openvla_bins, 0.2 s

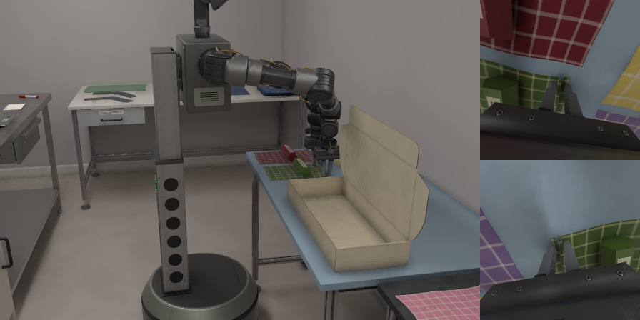R 375 57 2087, 0 92 39, -99 6 -15, 16. L 355 11 2217, 2 96 29, 99 -6 15, 16. Base. Camera 776, -1 -94 -34

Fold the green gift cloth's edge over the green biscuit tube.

126 128 128 128 128 127 26 126 128 128 128 128 128 26 128 128 128
